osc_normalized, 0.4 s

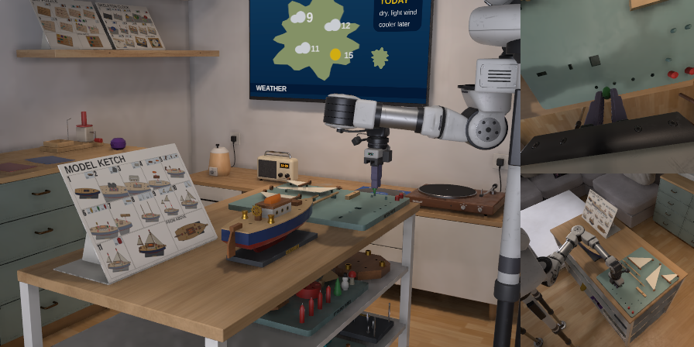R 610 -205 104, 1 -1 -100, 2 -100 1, 14. Base. Camera -153 1639 521, 54 -82 -19, -84 -55 0

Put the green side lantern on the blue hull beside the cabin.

[0.064, 0.572, 0.088, 0.000, 0.000, 0.000, 1.00, 0.000, 0.000, 0.000]
